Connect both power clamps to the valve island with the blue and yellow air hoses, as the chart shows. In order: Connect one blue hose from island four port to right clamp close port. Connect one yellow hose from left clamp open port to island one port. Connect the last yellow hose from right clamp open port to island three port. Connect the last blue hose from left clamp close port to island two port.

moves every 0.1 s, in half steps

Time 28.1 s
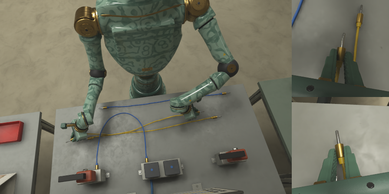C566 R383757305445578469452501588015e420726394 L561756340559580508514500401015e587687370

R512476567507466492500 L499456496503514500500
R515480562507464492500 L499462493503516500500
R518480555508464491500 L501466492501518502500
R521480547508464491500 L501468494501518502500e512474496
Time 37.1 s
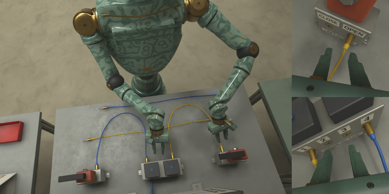C566 R501748281503577437401512510034e449712367 L588748299529579445409505460033e608678385

R403492500507536502500 L502494532498462501500
R403494502505536503507 L503496533500462500507
R404496504505534503500 L500498533500462500500
R404498507505534503506 L500500533498462501506
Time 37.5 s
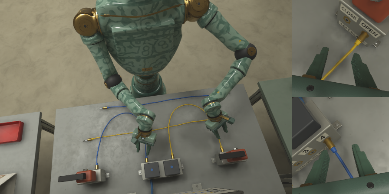C566 R480747282487580442407510535049e445715371 L588747306542578454423504436050e607681385

R405500508505536503500 L502502532498462501500
R405502511504536505506 L502502532499460498506
R406502513504534505500 L502502532499460498500
R406504516504534505505 L500504533500462500504
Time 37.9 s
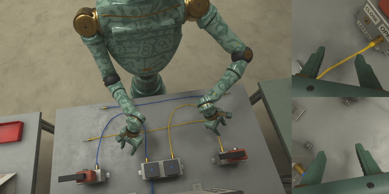C566 R460747284471581449418507557060e443718374 L589748312554578468445503417060e604684384

R406504520502534503500 L500504533500462500500e487510490
R407504524501534504500 L500504533498462501500e486508488
R407504527502536506500 L499504534498462501500
R408506529502536506500 L499504534499462498500
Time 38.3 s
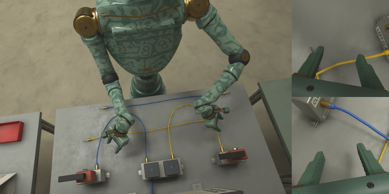C566 R440748290457581460436504576060e440720378 L589749320560578483471502404060e601686382

R409508530499534506500 L499506534499464498500
R409510533499534506500 L499508534498464501500
R407510537502534506500 L497508535498462501500
R411510539502534506500 L497510535500462500500
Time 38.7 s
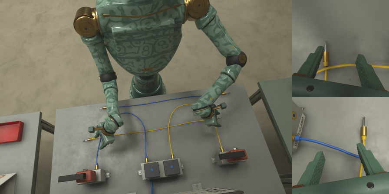C566 R420750297446579472456502590060e436722382 L588751327563578499498501400060e598689381

R415514541501532507500 L497512535500464500500
R427516537501528507500 L496512531500468500500
R449514525501520504500 L497512522500476500500
R470510513501512502500 L500510513500486500500
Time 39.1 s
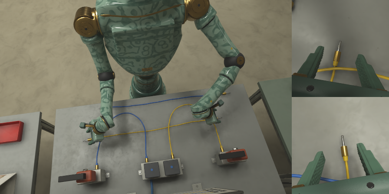C566 R406754304439577483473500596060e433723384 L587753333561578512519501402060e597690381

R488504507
R497500502500502500500 L500500503
hold
hold
